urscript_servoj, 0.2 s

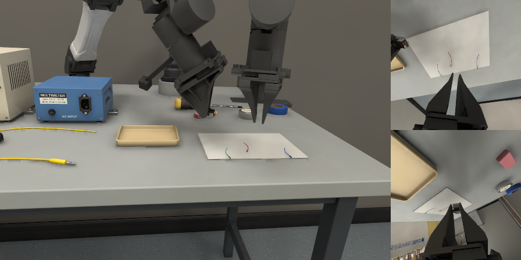R joints 41 44 64 46 63 -23, 410 91 54, -1 61 -80, -95 25 20, 16. L joints 15 45 52 76 90 -6, 491 192 69, 11 -3 -99, 35 94 1, 12. Camera 989 62 214, -94 2 -33, 1 100 5
servoj([0.7206, 0.7595, 1.1144, 0.8059, 1.0937, -0.4078]) # right
rq_move(200) # right
servoj([0.2543, 0.7936, 0.9104, 1.3193, 1.5680, -0.0988]) # left
rq_move(213) # left

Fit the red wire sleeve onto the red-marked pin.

servoj([0.6929, 0.7185, 1.1690, 0.8139, 1.0240, -0.4419]) # right
rq_move(214) # right
servoj([0.2758, 0.8335, 0.8764, 1.3189, 1.5696, -0.0811]) # left
